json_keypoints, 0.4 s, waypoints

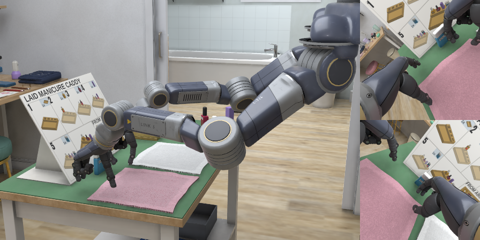R 670 55 47, -2 4 -100, 99 14 -2, 36, tips 15 21 124, 24 72 126, 6 73 125, -10 40 66, -21 39 60. L 676 224 47, -3 -4 -100, -97 26 2, 96, tips 15 12 123, 24 -105 124, 6 -106 125, -10 -40 66, -22 -39 60. Base. Camera 112 1316 556, 27 -92 -27, -96 -28 -1
{"right": {"points": [672.9, 50.6, 166.5, 642.2, 50.9, 47.2, 697.6, 59.0, 46.1], "thumb": [15.0, 21.4, 124.4], "index": [23.9, 72.3, 125.7], "middle": [6.0, 72.5, 125.4], "ring": [-10.0, 40.0, 66.3], "little": [-21.4, 39.3, 60.0]}, "left": {"points": [679.7, 228.7, 167.2, 619.9, 239.0, 48.5, 732.0, 209.4, 46.1], "thumb": [15.1, 12.3, 123.0], "index": [24.1, -105.4, 124.3], "middle": [6.0, -106.2, 125.3], "ring": [-9.8, -39.7, 66.3], "little": [-21.5, -39.1, 59.7]}, "base": [0.0, 0.0, 0.000]}

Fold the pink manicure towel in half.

{"right": {"points": [671.8, 48.8, 166.6, 641.0, 49.1, 47.3, 696.6, 57.3, 46.2], "thumb": [15.2, 21.6, 124.5], "index": [23.9, 72.0, 125.9], "middle": [6.0, 72.7, 125.4], "little": [-21.2, 39.3, 60.1]}, "left": {"points": [679.8, 228.7, 167.1, 620.0, 239.2, 48.4, 732.1, 209.6, 46.0], "thumb": [15.0, 12.0, 123.1], "index": [23.6, -105.5, 124.3], "middle": [5.5, -106.2, 125.3], "ring": [-9.8, -39.8, 66.3], "little": [-20.6, -39.2, 59.5]}}
